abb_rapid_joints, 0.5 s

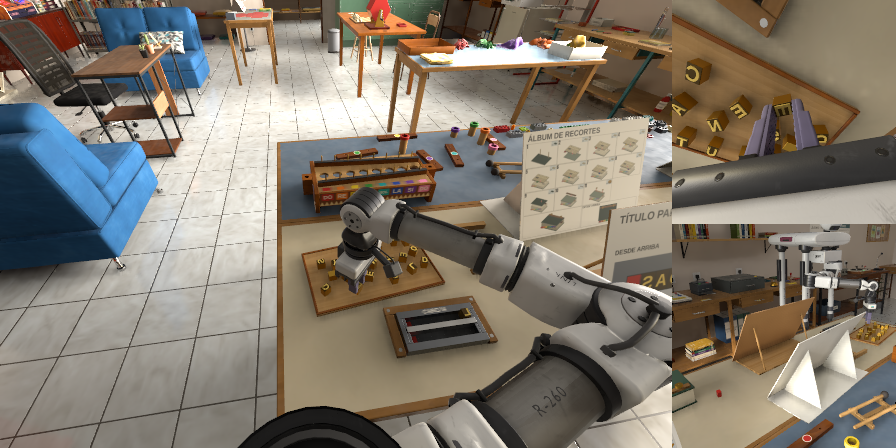R joints 78 93 -93 124 90 -85 -2, 625 -113 52, 1 0 -100, -74 67 -1, 20. Torso joints 605. Base. Head -8 43. Camera 252 -12 601, 72 -10 -69, -14 -99 0
MoveAbsJ [78.3,93.2,-93.2,124.2,90.3,-85.4,-1.9], vmax, fine, tool0;
g_MoveTo 20.2;
Set_torso [604.8];
Set_base [0.0,0.0,0.0];
Set_head [-8.1,43.3];

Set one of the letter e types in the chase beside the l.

MoveAbsJ [88.2,95.1,-87.3,124.6,95.3,-88.9,-23.5], vmax, fine, tool0;
g_MoveTo 0.2;
Set_base [0.0,0.1,0.0];
